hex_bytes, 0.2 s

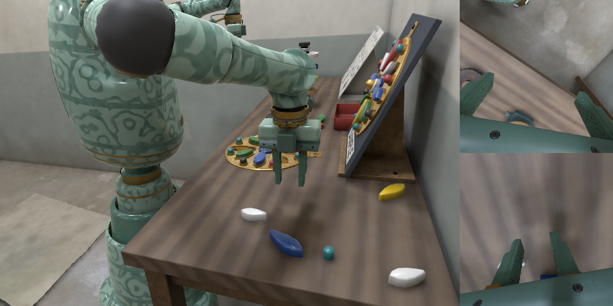R 97 322 573, 0 100 0, 94 0 -33, 36. L 10 167 1290, 1 100 0, -5 0 100, 110. Base. Camera 388, -3 41 91, 100 8 0

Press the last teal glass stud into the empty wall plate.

5C5960804800800800AC3800800800800800800000800800800
